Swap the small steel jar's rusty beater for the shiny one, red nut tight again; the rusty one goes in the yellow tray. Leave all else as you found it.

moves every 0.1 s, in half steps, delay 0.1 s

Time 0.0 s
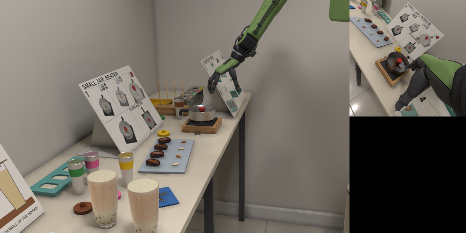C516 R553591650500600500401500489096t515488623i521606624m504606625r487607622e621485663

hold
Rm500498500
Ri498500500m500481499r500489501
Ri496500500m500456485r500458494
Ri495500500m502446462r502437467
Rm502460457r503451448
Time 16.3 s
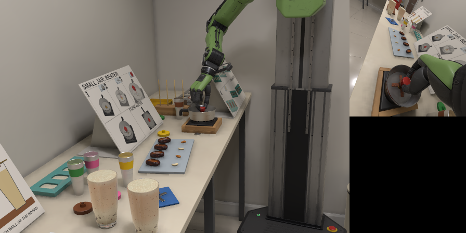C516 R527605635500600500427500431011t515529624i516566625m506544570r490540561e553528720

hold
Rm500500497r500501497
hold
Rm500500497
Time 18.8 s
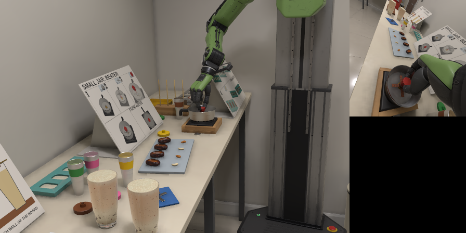C516 R527605635500600500427500431010t511529624i520565625m506544569r490541562e553528720

Rt500521496i502482495
Rt502521497
Ri498483495
Rt497502500i503499500
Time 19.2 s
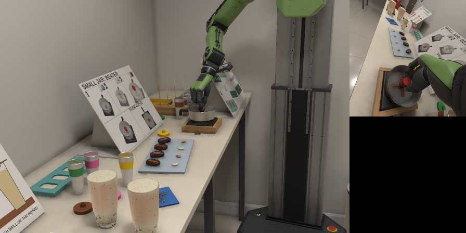C516 R527604635500600500427500431004t502534624i527560625m506544570r490541562e553528720

Rt496499500i505502500
Rt496498500i504503500
R498502499500500500500t501496500i499506500
R501500498t509493500i492508500
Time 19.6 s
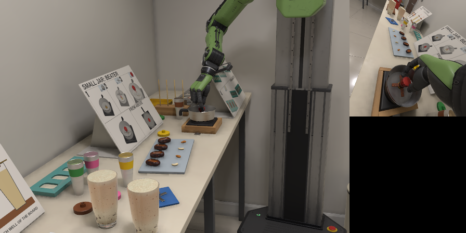C516 R527605635500600500427500431006t498533624i532562625m506544570r490541562e553528720

Rt515492500i485508500
Rt516494500i486505500
Rt510501499i492498499
Rt504511498i498489498
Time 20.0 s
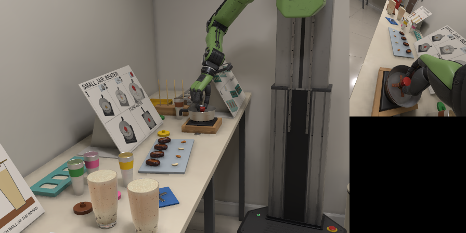C516 R527605635500600500427500431018t515525625i516571625m506544570r490541562e554528720

Rt501517496i501482496
Rt497516496i502483496
Rt497516496
Rt497516495i504483495
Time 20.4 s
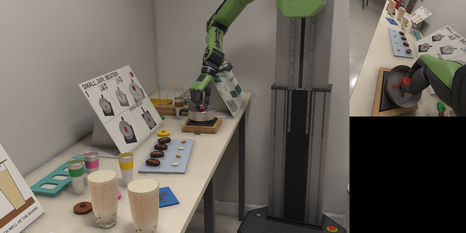C516 R527605635500600500427500431011t515529624i515566625m506544570r490541562e554528720

R499500502t497517495i505483495
Rt497518495i505483495
Rt497519496i503482495
Rt499520496i502482495
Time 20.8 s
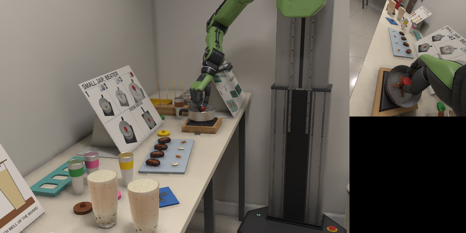C516 R527605635500600500427500431010t510529624i521564625m506544570r490541562e553528720

Rt501521496
Rt503521496i499483494
Rt496504500i503498500
Rt495502500i504501500
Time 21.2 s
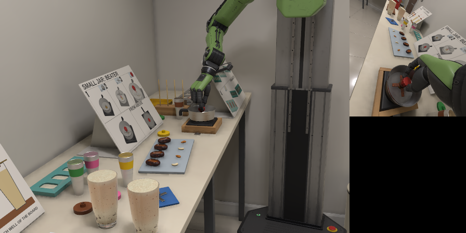C516 R527605635500600500427500431004t503533624i528560625m506544570r490541562e553528720

Rt495500500i505503500
Rt499498500i502504500
Rt506493500i495507500
Rt513491500i487508500
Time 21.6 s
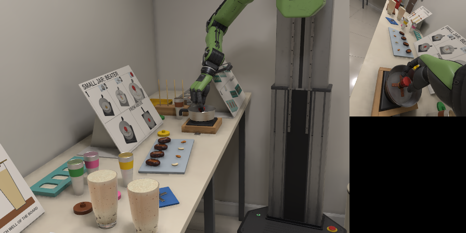C516 R527605635500600500427500431006t498533625i532563625m506544570r490541562e553528720

Rt516493499i484506500
Rt512498499i489501500
Rt506507498i495493499
Rt502515497i501485497
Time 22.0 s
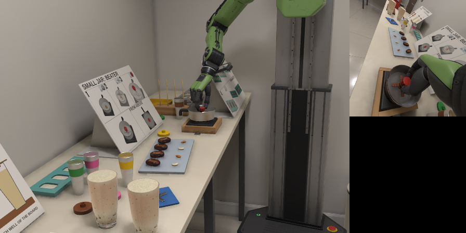C516 R527605635500600500427500431016t516526624i515570626m506544570r490541562e553528720

Rt501518496i502482496m500500501
Rt497515496i503483495
Rt497515496i503483495
Rt497516495i504482494
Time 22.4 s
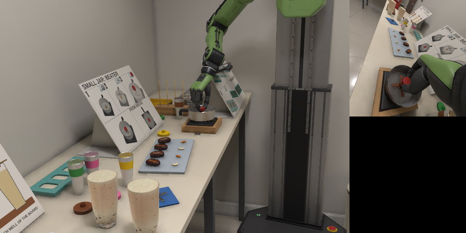C516 R527605635500600500427500431011t515530624i515567625m506544570r490541562e553528720

Rt497517495i504482494
Rt497519495i504482494
Rt498520496i504482495
Ri502481495
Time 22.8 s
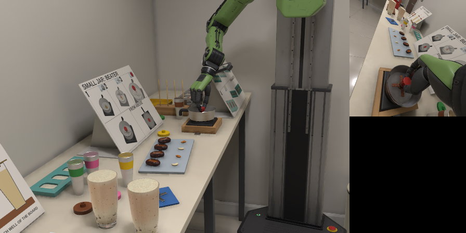C516 R527605635500600500427500431010t509530624i521565625m506544570r490541562e554528720

Rt502520497i500481495
Rt504519497
Rt496502500i504499500
Rt495499500i505502500
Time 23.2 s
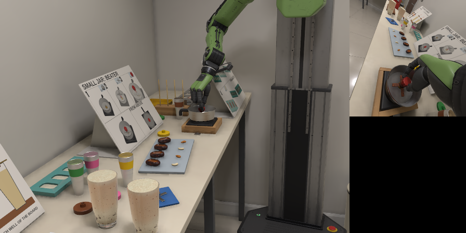C516 R527604635500600500427500431002t501535624i528560626m506544570r490541562e553528720

Rt497498500i504504500
Rt503495500i498506500
Rt510492500i490508500
Rt516492500i485507500
